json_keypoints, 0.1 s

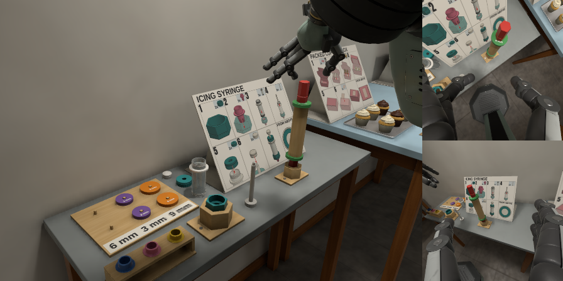R 450 -359 370, 65 70 -30, 71 -70 -10, 126, tips 0 -75 145, 23 74 147, 0 74 147, -23 74 147. L 452 -2 369, 42 -25 -87, -32 -94 12, 59, tips 0 39 145, 23 -102 130, 0 -37 147, -23 -102 129. Base. Camera -199 514 545, 85 -34 -41, -37 -93 2
{"right": {"points": [372.4, -443.0, 405.8, 398.6, -307.9, 377.6, 502.0, -410.0, 362.8], "thumb": [0.0, -75.3, 145.1], "index": [23.0, 73.6, 146.7], "middle": [0.0, 73.6, 146.7], "ring": [-23.0, 73.6, 146.7]}, "left": {"points": [401.4, 28.3, 473.6, 439.5, -39.2, 373.9, 465.1, 34.9, 364.7], "thumb": [0.0, 39.3, 144.9], "index": [23.0, -102.1, 129.6], "middle": [0.0, -37.4, 146.6], "ring": [-23.0, -102.2, 129.4]}, "base": [0.0, 0.0, 0.000]}

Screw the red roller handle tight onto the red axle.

{"done": true}
